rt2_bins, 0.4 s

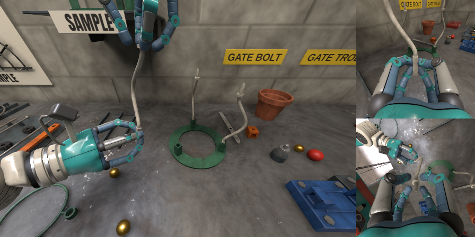R 379 70 316, -13 19 -97, 41 -88 -23, 29, tips 0 -21 123, 21 0 123, 0 21 123, -21 0 123. L 353 107 132, 67 -72 -18, -45 -59 67, 9, tips 0 11 120, 11 0 120, 0 -11 121, -11 0 120. Base. Head 3 37. Camera 163 4 330, 80 4 -60, 5 -100 0

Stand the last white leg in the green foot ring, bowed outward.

0 128 129 125 128 128 128 205 128 130 128 125 128 128 128 125 128 131 128 128 128 128 128 128 128 128 255 128 128 128 128 128 128 128 128 128 128 128 128 128 128 128 128 128
